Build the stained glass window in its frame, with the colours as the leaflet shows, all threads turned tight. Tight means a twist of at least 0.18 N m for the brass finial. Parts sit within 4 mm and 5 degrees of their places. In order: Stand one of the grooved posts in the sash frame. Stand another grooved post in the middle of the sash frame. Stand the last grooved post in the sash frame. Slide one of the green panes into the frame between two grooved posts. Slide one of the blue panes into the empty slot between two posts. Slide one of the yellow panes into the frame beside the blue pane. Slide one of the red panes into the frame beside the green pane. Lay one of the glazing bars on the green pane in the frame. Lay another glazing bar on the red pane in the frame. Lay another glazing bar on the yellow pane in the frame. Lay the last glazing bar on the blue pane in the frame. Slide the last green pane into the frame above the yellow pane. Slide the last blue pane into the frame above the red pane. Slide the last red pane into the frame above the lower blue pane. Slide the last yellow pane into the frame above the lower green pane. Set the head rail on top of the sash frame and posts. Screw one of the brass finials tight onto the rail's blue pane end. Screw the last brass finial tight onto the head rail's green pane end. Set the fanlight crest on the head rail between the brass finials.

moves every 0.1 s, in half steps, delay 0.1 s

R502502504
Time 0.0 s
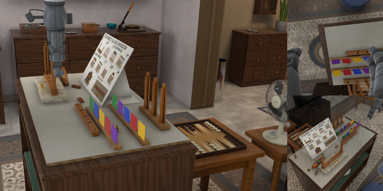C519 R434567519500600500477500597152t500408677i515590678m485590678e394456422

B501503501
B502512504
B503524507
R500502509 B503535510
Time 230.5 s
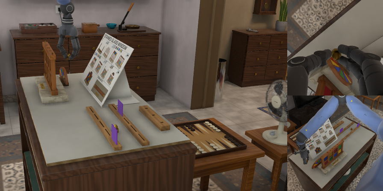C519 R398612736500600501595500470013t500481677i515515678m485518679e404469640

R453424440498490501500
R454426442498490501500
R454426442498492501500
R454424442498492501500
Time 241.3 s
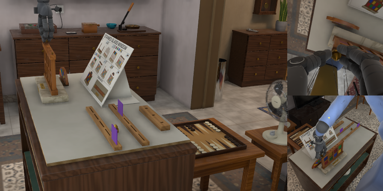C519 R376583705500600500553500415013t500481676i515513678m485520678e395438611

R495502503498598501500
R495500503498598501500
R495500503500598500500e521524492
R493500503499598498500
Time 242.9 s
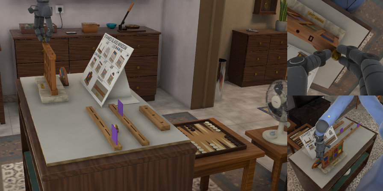C519 R375583703500600499431500573013t500480676i515513677m485519678e412460607

R500500504500594500500
R500500504502594499500t500506498i500496499m500494498e509518496
R500500504502596499500t500501500i500501500m500499500
R499500503500590500500t500499500i500502500m500502500e504508498
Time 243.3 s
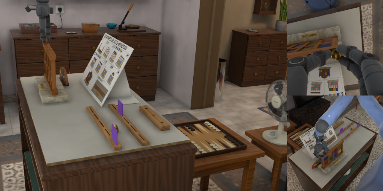C519 R375583703500600500495500600013t500480676i515512677m485519678e415464607

R501500502500574500500t500498500i500503500m500503500e487478500
R499502503499546498500t500497500i500504500m500504500
R498502501500500500500t500497500e491482495
R500502500500458500500i500503500
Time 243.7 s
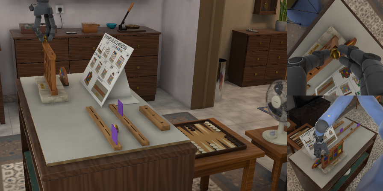C519 R375583704500600499548501588020t500477677i515516678m485522678e414463608

R500498500502428499500t500500499
R498500501500412500500e489478496
R498502501500406500500i500504500
R496502502500406500500i500504500e486476498
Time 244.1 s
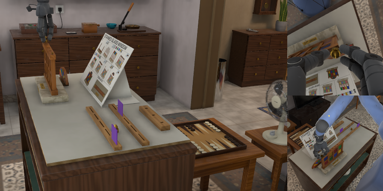C519 R376583703500600500502500600023t500476676i515519678m485523678e412459607

R498500501500408500500t500500501e490486498
R497500504500410500500t500499501i500502500
R499502503500412500500
R499500503500410500500
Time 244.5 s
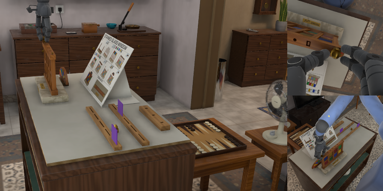C519 R376583704500600500437500577025t500475677i515523678m485523678e410456608

R497500504500408500500
R497502504500408500500e483476502
R496502502500406500500
R495500503500404500500
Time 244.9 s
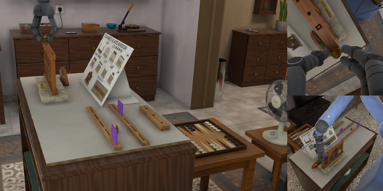C519 R376583704499600499402500519026t500475677i515523678m485523678e407452608

R497500504502404499500e480474501
R497500504502404499500
R496500502500402500500e479472503
R495502503500402500500
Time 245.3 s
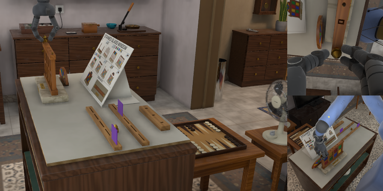C519 R376583704500600500414500449026t500475677i515523678m485523678e403447609

R495502503500402500500e478474504
R496502502500402500500
R496500502500402500500e477474502
R496500502500402500500
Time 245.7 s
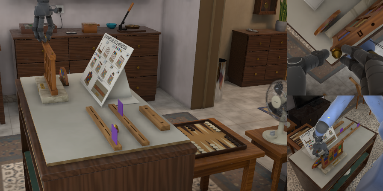C519 R375583705500600499472499404026t500475677i515523678m485523678e398441611

R494500501500402500500e475474503
R494502501500402500500
R496500500500402500500e475474503
R496502500501402502500
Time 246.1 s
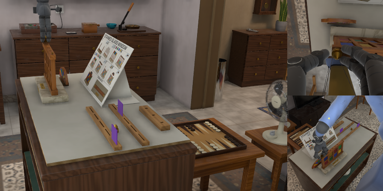C519 R375583705500600499545499411026t500475677i515523678m485523678e392436613

R496500500501402502500e472474502
R497502499500402500500
R496500500502402499500
R496500500500402500500e471476505
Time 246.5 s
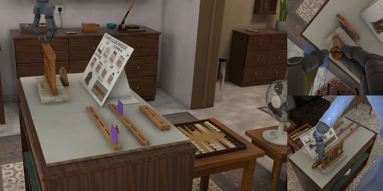C519 R375583704500600499594500465026t500475677i515523678m485523678e386430615

R498500501500404500500t500504500i500497500m500496500
R498500501500420500500t500505500i500495500m500495500e475480508
R497502499500440500500t500505500m500495500
R498502501500466500500t500505500i500495500m500499500
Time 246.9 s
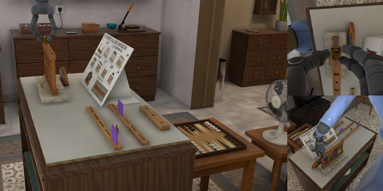C519 R375583704500600499594500533021t500478677i515521678m485521678e380426617

R496502502500488500500t500501500i500495500m500501500
Ri500495500
Rt500500499i500495500
Ri500495500
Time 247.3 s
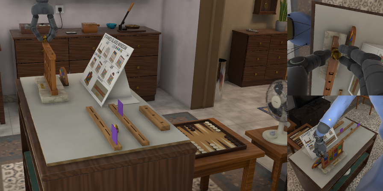C519 R375583704500600499588500548017t500479677i515516678m485521679e379425617

Ri500494500
R498500501500510500500i500494500
R496500502500532500500i500498499m500498499
R496502502500556500500t500506498i500495497m500495498e516510492
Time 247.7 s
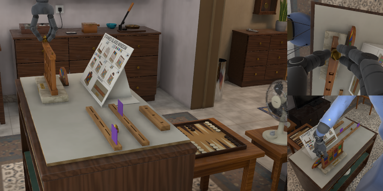C519 R375583704500600499589500545016t500479677i515512679m485521679e379425617

R498502501500580500500t500511496i500492496m500491497
R498502501500594500500t500513495i500489495m500488496
R498502501500598500500e528522489
R497500499499600498500m500488496
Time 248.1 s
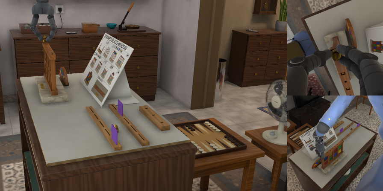C519 R375583705499600500600501491012t500482676i515511678m485521678e385429615

R496500500499600498500
R496500500500598500500e529524491
R494500501500598500500
R494500501498600501500
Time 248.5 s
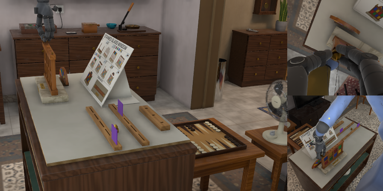C519 R376583705500600500567500426011t500482676i515511678m485520678e391434613

R494500501498600501500e522524491
R494502501500598500500
R492500502499598498500
R493500503500598500500e523524493
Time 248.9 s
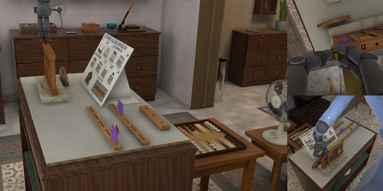C519 R376583704500600500498500400011t500482676i515511678m485520678e396439611

R494500505500598500500e522522494
R493500503500598500500e522524494
R491500504500600500500e522526494
R492500506500600500500e522526494
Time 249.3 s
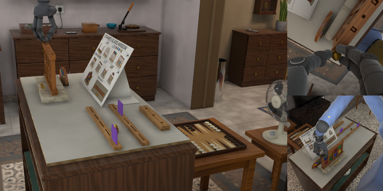C519 R377583704500600500431500428011t500482676i515511678m485520678e401445609

R495500507500598500500e522526494
R495500507500596500500e521526492
R495500507500596500500e518524491
R495500509500596500500e519524493
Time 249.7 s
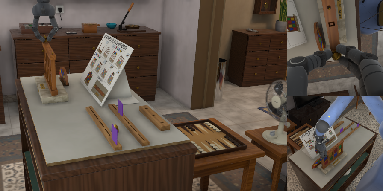C519 R376583703500600499400500493011t500482676i515511678m485519678e406450609

R497500508502594499500e518522491
R497500508502594499500
R497500508500596500500e516522492
R499500507500596500500
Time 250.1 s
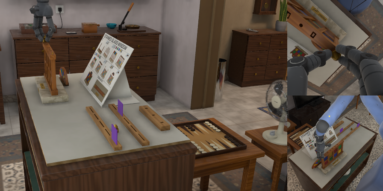C519 R375583703500600499420500560011t500481676i515510678m485519678e410456608

R499500507502594499500e514520493
R500500504501594497500i500492497m500491497
R500500504500596500500t500506498i500496499m500496499
R499500503500596500500t500499500i500501500m500501500e512520492
